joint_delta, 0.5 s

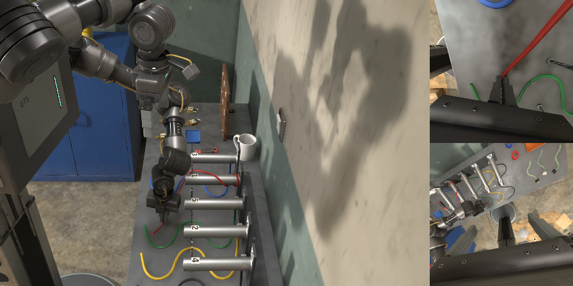R joints 141 7 -104 92 -82 50 172, 453 -64 621, 0 0 -100, 0 -100 0, 110. L joints 58 20 -102 92 -69 -31 68, 396 150 23, -1 2 -100, 100 -3 -1, 4. Torso joints 925. Camera 677 -771 1133, -10 78 -62, 98 17 5

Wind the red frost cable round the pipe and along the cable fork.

R501500500499500501499500 L501530492511531511413496
